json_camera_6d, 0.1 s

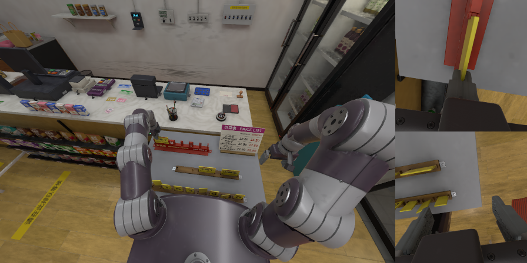R 362 149 637, 0 62 78, 99 9 -7, 94. L -306 43 984, 0 63 78, -12 77 -62, 4. Base. Camera 914, 0 -63 -78
{"right": {"position": [0.362, 0.149, 0.637], "rotation": [0.112, -0.777, 0.619, 0.994, 0.086, -0.071], "gripper": 0.094}, "left": {"position": [-0.306, 0.043, 0.984], "rotation": [0.992, 0.099, -0.076, -0.124, 0.774, -0.620], "gripper": 0.004}, "base": [0.000, 0.000, 0.000]}

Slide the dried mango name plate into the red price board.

{"right": {"position": [0.363, 0.150, 0.637], "rotation": [0.112, -0.777, 0.619, 0.994, 0.087, -0.070], "gripper": 0.094}, "left": {"position": [-0.306, 0.045, 0.987], "rotation": [0.992, 0.099, -0.075, -0.124, 0.776, -0.619], "gripper": 0.000}, "base": [0.000, 0.000, 0.000]}
